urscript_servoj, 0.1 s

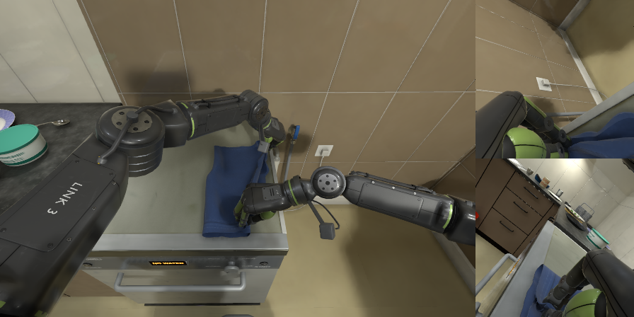R joints 59 48 -80 114 109 -37 -52, 358 -17 37, -1 40 -92, -4 92 40, 0, tips 14 36 125, 19 50 126, 7 49 127, -10 43 56, -22 42 51. L joints 89 -6 -109 44 102 -42 -36, 632 -95 39, 32 23 -92, -23 96 16, 0, tips 17 -41 126, 27 -49 125, 8 -49 127, -10 -43 56, -22 -41 51. Torso joints 409. Base. Head 0 46. Camera 104 -2 529, 69 0 -72, 0 -100 0
servoj([1.0267, 0.8453, -1.3900, 1.9894, 1.8945, -0.6377, -0.9009]) # right
rq_move(255) # right
set_thumb([0.014, 0.036, 0.125]) # right
set_index([0.019, 0.050, 0.126]) # right
set_middle([0.007, 0.049, 0.127]) # right
set_ring([-0.010, 0.043, 0.056]) # right
set_little([-0.022, 0.042, 0.051]) # right
servoj([1.5613, -0.1098, -1.9108, 0.7618, 1.7758, -0.7407, -0.6255]) # left
rq_move(255) # left
set_thumb([0.017, -0.041, 0.126]) # left
set_index([0.027, -0.049, 0.125]) # left
set_middle([0.008, -0.049, 0.127]) # left
set_ring([-0.010, -0.043, 0.056]) # left
set_little([-0.022, -0.041, 0.051]) # left
set_torso([0.409])
set_base([0.000, 0.000, 0.0000])
set_head([-0.0003, 0.8015])

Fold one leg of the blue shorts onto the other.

servoj([0.9743, 0.8561, -1.3531, 1.9732, 1.9618, -0.6335, -0.9953]) # right
rq_move(254) # right
set_thumb([0.018, 0.065, 0.115]) # right
set_index([0.019, 0.037, 0.120]) # right
set_middle([0.005, 0.036, 0.119]) # right
set_little([-0.021, 0.041, 0.051]) # right
servoj([1.5452, -0.1181, -1.8871, 0.7619, 1.6975, -0.7564, -0.5935]) # left
set_thumb([0.018, -0.067, 0.116]) # left
set_index([0.020, -0.038, 0.121]) # left
set_middle([0.005, -0.037, 0.120]) # left
set_ring([-0.011, -0.042, 0.056]) # left
set_little([-0.021, -0.041, 0.051]) # left
set_base([0.000, 0.000, -0.0002])
